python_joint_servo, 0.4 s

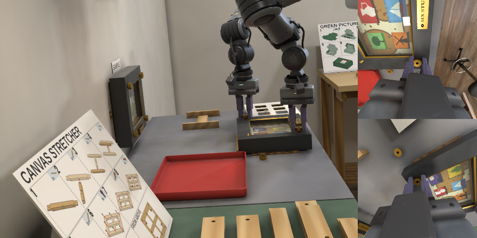R joints 83 44 -120 106 -57 -13 -103, 403 -245 951, 0 0 -100, -95 30 0, 21. L joints 74 1 -115 107 -71 -23 94, 252 -23 951, 0 0 -100, -98 21 0, 21. Torso joints 593. Base. Camera 433 1526 1349, 11 -97 -22, -99 -9 -10
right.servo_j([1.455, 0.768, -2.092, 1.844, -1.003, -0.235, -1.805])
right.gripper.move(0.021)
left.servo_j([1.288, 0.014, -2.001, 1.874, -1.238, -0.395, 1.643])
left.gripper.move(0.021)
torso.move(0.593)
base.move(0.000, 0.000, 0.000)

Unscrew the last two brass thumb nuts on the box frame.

right.servo_j([1.527, 0.735, -2.197, 1.852, -0.939, -0.201, -2.502])
right.gripper.move(0.036)
left.servo_j([1.299, 0.011, -2.008, 1.878, -1.229, -0.388, 2.377])
left.gripper.move(0.036)
